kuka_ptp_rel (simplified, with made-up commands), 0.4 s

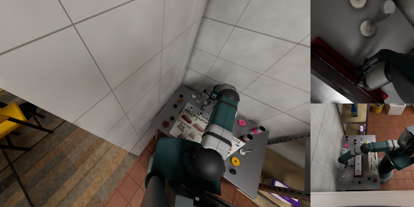R joints 18 83 51 70 6, 537 -135 58, -81 33 -48, 43 -23 -87, 6, tips 15 36 125, 24 57 125, 7 57 126. Torso joints 755. Base. Camera 6 189 931, 49 12 -86, 24 -97 0

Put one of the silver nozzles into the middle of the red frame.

PTP_REL {A1 -0.05, A2 -5.98, A3 7.75, A4 -6.67, A5 -0.45}
GRIP(5.4)
